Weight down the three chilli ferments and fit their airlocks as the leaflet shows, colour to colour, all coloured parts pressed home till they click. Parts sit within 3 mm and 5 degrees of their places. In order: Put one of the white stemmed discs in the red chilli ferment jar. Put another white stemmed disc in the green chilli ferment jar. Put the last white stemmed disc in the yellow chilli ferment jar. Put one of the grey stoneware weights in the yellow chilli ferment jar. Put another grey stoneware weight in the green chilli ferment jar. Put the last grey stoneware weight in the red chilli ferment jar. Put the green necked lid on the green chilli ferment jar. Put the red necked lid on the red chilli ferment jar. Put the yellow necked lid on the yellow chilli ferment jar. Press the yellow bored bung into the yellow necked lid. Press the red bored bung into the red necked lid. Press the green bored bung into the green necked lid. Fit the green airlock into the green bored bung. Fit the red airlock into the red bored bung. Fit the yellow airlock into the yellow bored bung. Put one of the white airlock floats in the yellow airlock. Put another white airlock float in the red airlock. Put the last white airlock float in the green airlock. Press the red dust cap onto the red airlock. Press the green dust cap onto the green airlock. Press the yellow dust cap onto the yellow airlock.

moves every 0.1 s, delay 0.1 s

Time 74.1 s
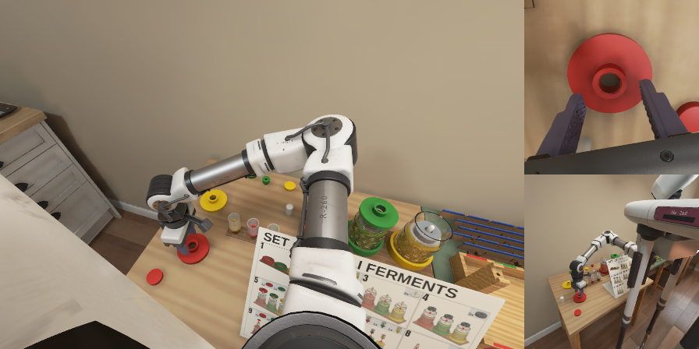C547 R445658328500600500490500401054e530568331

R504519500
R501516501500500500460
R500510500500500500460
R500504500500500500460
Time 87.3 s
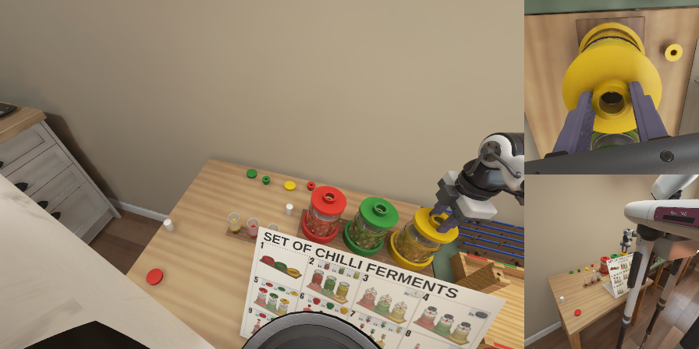C547 R607627325500600500487499401034e596566235

R500511500
hold
hold
R500506500
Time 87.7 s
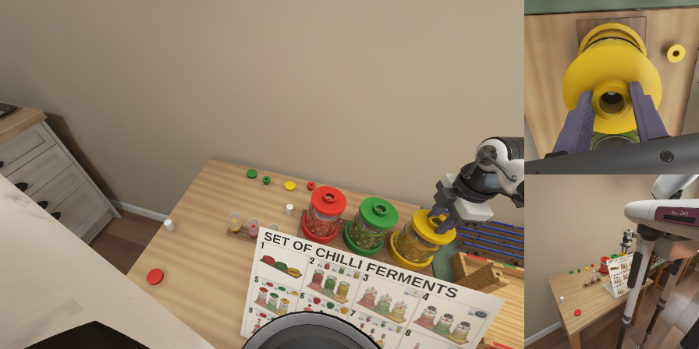C547 R607628325500600500487500401034e596567235

R500503500
R500502500
hold
hold
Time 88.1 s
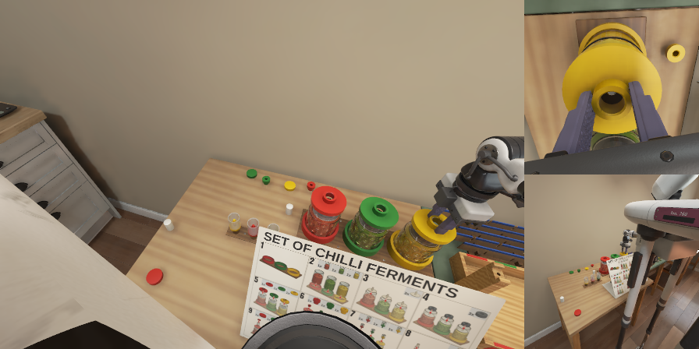C547 R607628325500600500487500401034e596567235

R500500500500500500500
hold
hold
hold
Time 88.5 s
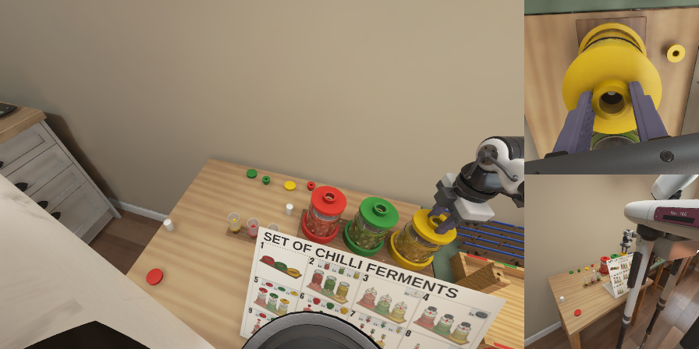C547 R607628325500600500487500401034e596567235

R500500500500500500516
hold
hold
hold
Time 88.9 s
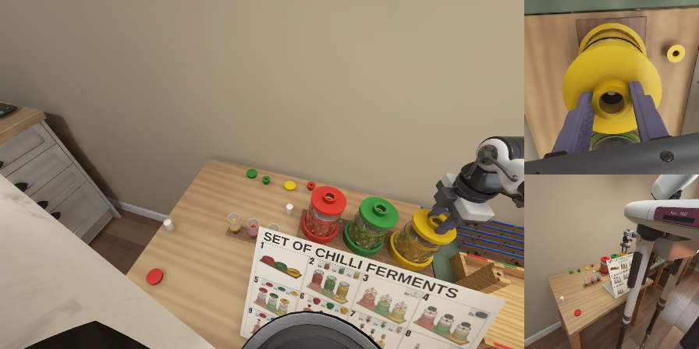C547 R607628325500600500487500401043e596567235

hold
hold
R500497500
R500490500
